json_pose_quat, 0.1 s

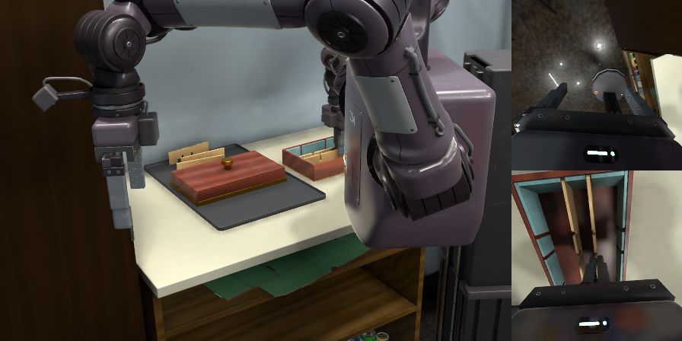R 58 -648 47, 0 0 -100, -51 86 0, 3. L 464 227 330, 0 0 -100, 0 -100 0, 110. Base. Camera 299 992 682, 0 -92 -39, -100 2 -4
{"right": {"position": [0.058, -0.648, 0.047], "rotation": [0.000, -0.265, 0.964, 0.002], "gripper": 0.003}, "left": {"position": [0.464, 0.227, 0.330], "rotation": [0.000, -1.000, 0.000, 0.001], "gripper": 0.110}, "base": [0.000, 0.000, 0.000]}

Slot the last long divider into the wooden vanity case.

{"right": {"position": [0.058, -0.648, 0.040], "rotation": [0.000, -0.264, 0.964, 0.002], "gripper": 0.001}, "left": {"position": [0.463, 0.227, 0.330], "rotation": [0.000, -1.000, 0.000, 0.000]}}
